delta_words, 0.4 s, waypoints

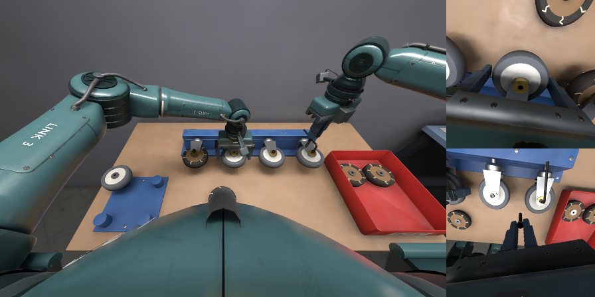R 279 318 326, 0 100 0, 94 0 33, 12. L 41 467 353, 1 100 0, -100 1 0, 110. Base. Head 0 50. Camera 549, 0 77 64, 100 0 0

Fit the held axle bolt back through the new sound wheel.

R left 19 down 3 away 2 close 12 L left 9 up 50 E501500
